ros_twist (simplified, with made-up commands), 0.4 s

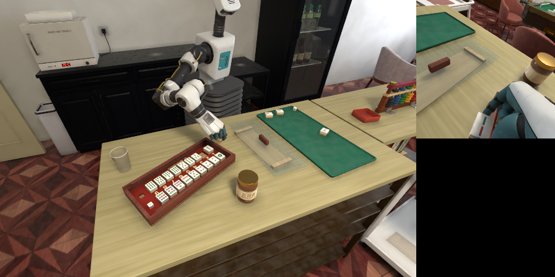R 528 -427 85, -10 37 -92, 99 8 -8, 21, tips 14 21 124, 14 70 125, 7 45 63, -10 43 56, -22 42 51. Base. Camera 1064 -922 611, -63 50 -60, 64 77 -3

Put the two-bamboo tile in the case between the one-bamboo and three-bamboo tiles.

twist: {linear: {x: -0.022, y: -0.166, z: -0.040}, angular: {x: 0.00, y: 0.00, z: 0.00}}
gripper: {position: 0.006}
thumb: {thumb_x: 0.000, thumb_y: 0.000, thumb_z: 0.000}
index: {index_x: 0.000, index_y: 0.000, index_z: 0.000}
middle: {middle_x: 0.000, middle_y: 0.000, middle_z: 0.000}
ring: {ring_x: 0.000, ring_y: 0.000, ring_z: 0.000}
little: {little_x: 0.000, little_y: 0.000, little_z: 0.000}
cmd_vel: {linear: {x: 0.000, y: 0.000}, angular: {z: 0.000}}
